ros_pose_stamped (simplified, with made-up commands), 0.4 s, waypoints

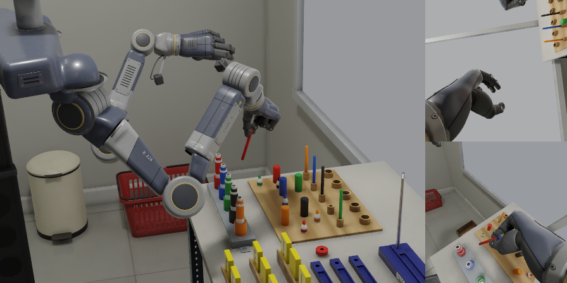R 522 -180 203, -11 36 -93, 97 23 -2, 0, tips 15 34 125, 17 51 125, 6 45 63, -10 43 56, -22 42 51. L 575 89 323, 88 25 -41, -40 85 -34, 33, tips 15 -22 124, 24 -71 125, 6 -71 125, -10 -40 66, -21 -39 59. Base. Camera -236 -1629 905, 37 83 -41, 91 -42 -4
right_pose: {position: {x: 0.5222, y: -0.1801, z: 0.2033}, orientation: {x: -0.611, y: -0.768, z: -0.110, w: 0.156}}
right_gripper: {position: 0.0000}
right_thumb: {thumb_x: 0.0146, thumb_y: 0.0341, thumb_z: 0.1249}
right_index: {index_x: 0.0166, index_y: 0.0514, index_z: 0.1255}
right_middle: {middle_x: 0.0062, middle_y: 0.0454, middle_z: 0.0630}
right_ring: {ring_x: -0.0104, ring_y: 0.0432, ring_z: 0.0556}
right_little: {little_x: -0.0220, little_y: 0.0416, little_z: 0.0508}
left_pose: {position: {x: 0.5754, y: 0.0894, z: 0.3234}, orientation: {x: -0.269, y: 0.796, z: -0.028, w: 0.541}}
left_gripper: {position: 0.0332}
left_thumb: {thumb_x: 0.0150, thumb_y: -0.0224, thumb_z: 0.1240}
left_index: {index_x: 0.0238, index_y: -0.0705, index_z: 0.1254}
left_middle: {middle_x: 0.0058, middle_y: -0.0708, middle_z: 0.1253}
left_ring: {ring_x: -0.0095, ring_y: -0.0401, ring_z: 0.0664}
left_little: {little_x: -0.0212, little_y: -0.0390, little_z: 0.0594}
base: {forward: 0.0000, left: 0.0000, turn_left: 0.000}

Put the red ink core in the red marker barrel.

right_pose: {position: {x: 0.4821, y: -0.1340, z: 0.2101}, orientation: {x: -0.579, y: -0.777, z: -0.136, w: 0.208}}
right_thumb: {thumb_x: 0.0167, thumb_y: 0.0488, thumb_z: 0.1200}
right_index: {index_x: 0.0180, index_y: 0.0448, index_z: 0.1220}
right_middle: {middle_x: 0.0062, middle_y: 0.0446, middle_z: 0.0637}
right_ring: {ring_x: -0.0102, ring_y: 0.0427, ring_z: 0.0557}
right_little: {little_x: -0.0215, little_y: 0.0416, little_z: 0.0507}
left_pose: {position: {x: 0.5755, y: 0.0892, z: 0.3235}, orientation: {x: -0.269, y: 0.796, z: -0.028, w: 0.541}}
left_gripper: {position: 0.0331}
left_thumb: {thumb_x: 0.0151, thumb_y: -0.0217, thumb_z: 0.1245}
left_middle: {middle_x: 0.0058, middle_y: -0.0710, middle_z: 0.1254}
left_ring: {ring_x: -0.0096, ring_y: -0.0402, ring_z: 0.0666}
left_little: {little_x: -0.0211, little_y: -0.0394, little_z: 0.0599}
base: {forward: 0.0002, left: 0.0001, turn_left: 0.000}
